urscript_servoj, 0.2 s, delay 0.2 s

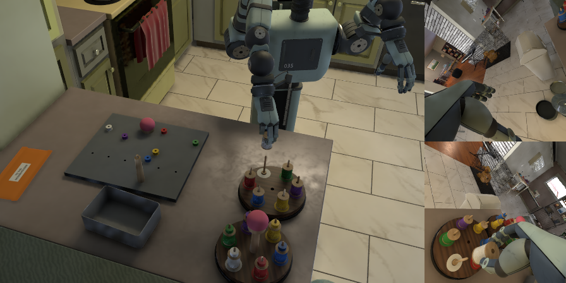R joints 163 -8 -9 109 -14 -16 3, 535 -195 176, 0 0 -100, 100 5 0, 25, tips 13 20 104, 20 57 105, 5 59 105, -8 36 47. L joints 169 22 49 111 67 -28 2, 446 168 280, 0 0 -100, -96 -29 0, 81, tips 13 10 103, 18 -89 104, 3 -89 105, -11 -90 102. Torso joints 717. Base. Camera 1383 -436 910, -75 7 -66, 9 100 0
servoj([2.8379, -0.1340, -0.1514, 1.9086, -0.2396, -0.2853, 0.0470]) # right
rq_move(176) # right
set_thumb([0.013, 0.020, 0.104]) # right
set_index([0.020, 0.057, 0.105]) # right
set_middle([0.005, 0.059, 0.105]) # right
set_ring([-0.008, 0.036, 0.047]) # right
servoj([2.9553, 0.3920, 0.8513, 1.9437, 1.1653, -0.4820, 0.0298]) # left
rq_move(0) # left
set_thumb([0.013, 0.010, 0.103]) # left
set_index([0.018, -0.089, 0.104]) # left
set_middle([0.003, -0.089, 0.105]) # left
set_ring([-0.011, -0.090, 0.102]) # left
set_torso([0.717])
set_base([0.000, 0.000, 0.0000])

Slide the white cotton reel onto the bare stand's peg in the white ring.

servoj([2.8250, -0.1342, -0.1476, 1.9131, -0.2397, -0.2688, 0.0429]) # right
rq_move(222) # right
set_thumb([0.013, 0.032, 0.102]) # right
set_index([0.019, 0.052, 0.104]) # right
set_middle([0.005, 0.054, 0.103]) # right
set_ring([-0.008, 0.035, 0.047]) # right
